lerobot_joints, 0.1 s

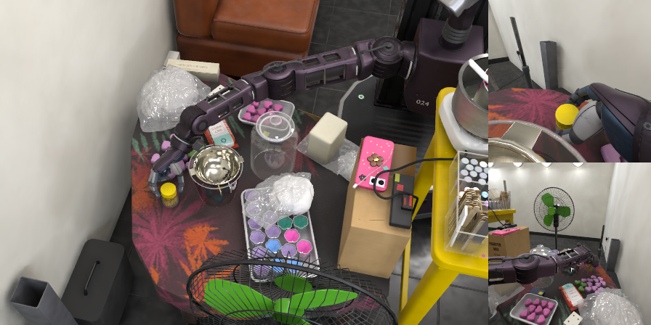R joints 78 69 -70 31 94 -41 32, 539 -669 435, 56 24 -79, 42 -91 2, 45, tips 12 10 104, 20 69 106, 6 67 106, -9 33 56, -18 32 50. Torso joints 75. Camera 1277 -303 1719, -56 -12 -82, -22 98 0
{"j1.pos": 78.2, "j2.pos": 68.9, "j3.pos": -69.5, "j4.pos": 30.8, "j5.pos": 94.2, "j6.pos": -41.1, "j7.pos": 32.0, "grip.pos": 56, "thumb_x.pos": 12.3, "thumb_y.pos": 10.5, "thumb_z.pos": 104.5, "index_x.pos": 20.0, "index_y.pos": 69.2, "index_z.pos": 105.6, "middle_x.pos": 5.6, "middle_y.pos": 67.3, "middle_z.pos": 105.5, "ring_x.pos": -8.6, "ring_y.pos": 33.3, "ring_z.pos": 55.8, "little_x.pos": -18.1, "little_y.pos": 32.5, "little_z.pos": 49.8, "t1.pos": 75.1}

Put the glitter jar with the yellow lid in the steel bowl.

{"j1.pos": 78.2, "j2.pos": 68.9, "j3.pos": -69.5, "j4.pos": 30.8, "j5.pos": 94.3, "j6.pos": -41.1, "j7.pos": 32.0, "grip.pos": 46, "thumb_x.pos": 12.3, "thumb_y.pos": 14.5, "thumb_z.pos": 104.5, "index_x.pos": 20.0, "index_y.pos": 64.1, "index_z.pos": 105.5, "middle_x.pos": 5.6, "middle_y.pos": 61.3, "middle_z.pos": 105.5, "ring_x.pos": -8.6, "ring_y.pos": 33.3, "ring_z.pos": 55.8, "little_x.pos": -18.0, "little_y.pos": 32.6, "little_z.pos": 49.5, "t1.pos": 75.1}
